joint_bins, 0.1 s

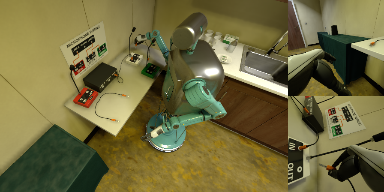R joints -4 20 64 118 58 -74 -63, 344 -594 168, 42 -43 -80, 90 26 34, 3, tips 17 32 124, 16 55 125, 6 45 63. L joints -45 -6 4 126 -22 -17 72, 285 248 -26, 56 -32 -76, -63 -77 -14, 96, tips 15 12 123, 21 -106 124, 4 -106 125. Torso joints 315. Base. Camera 387 654 960, -8 -60 -80, -100 6 6

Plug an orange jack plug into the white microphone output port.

124 119 123 130 127 140 110 0 127 123 130 127 133 130 128 128 128 128 128 128 128 128 128 128 255 128 128 128 128 128 128 128 128 128 128 128 128 128
